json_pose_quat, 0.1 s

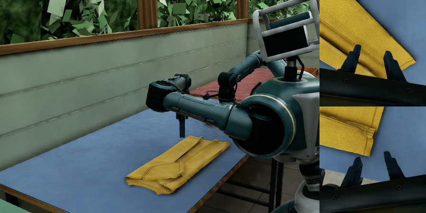R 315 -169 854, 0 1 -100, 49 -87 0, 45. L 440 -22 861, -1 -1 -100, 50 -87 0, 47. Base. Camera -236 1162 1354, 53 -80 -27, -84 -55 -2
{"right": {"position": [0.315, -0.169, 0.854], "rotation": [0.002, -0.967, -0.256, -0.003], "gripper": 0.045}, "left": {"position": [0.440, -0.022, 0.861], "rotation": [0.002, 0.967, 0.256, -0.005], "gripper": 0.047}, "base": [0.000, 0.000, 0.000]}

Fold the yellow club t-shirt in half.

{"right": {"position": [0.313, -0.159, 0.851], "rotation": [0.002, -0.983, -0.183, -0.003], "gripper": 0.050}, "left": {"position": [0.452, -0.053, 0.856], "rotation": [0.005, 0.983, 0.184, -0.003]}}
